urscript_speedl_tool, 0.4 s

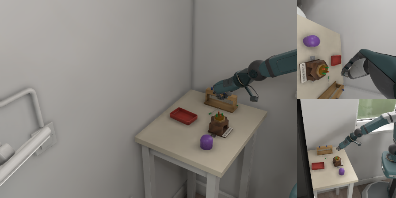R 271 743 1228, 9 83 56, -99 0 15, 0, tips 15 42 125, 17 53 126, 6 43 73. Camera 923, -2 51 86, 100 5 0

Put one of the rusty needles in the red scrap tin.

speedl(in_tool([0.009, -0.008, 0.019, 0.07, 0.41, 0.57]), a=5)
rq_move(247)
set_thumb([-0.003, -0.046, 0.006])
set_index([-0.006, 0.041, 0.006])
set_middle([0.000, 0.000, 0.005])
